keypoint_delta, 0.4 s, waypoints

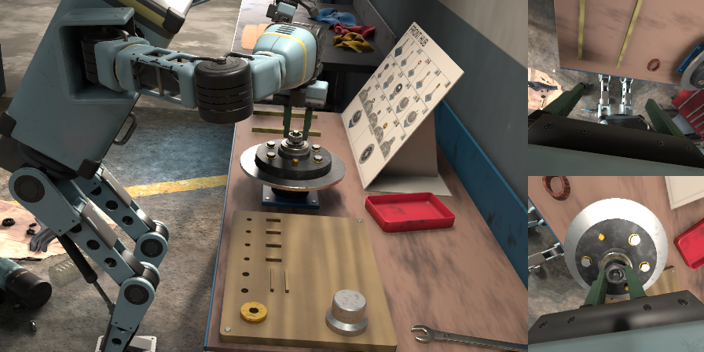R 109 517 1262, 0 100 0, 98 0 -21, 31. L 57 444 1701, -24 93 -28, 6 -27 -96, 110. Base. Camera 654, 3 45 89, 100 -7 0

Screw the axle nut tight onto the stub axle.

R500501500489500502510500498 L500500500 B500500500
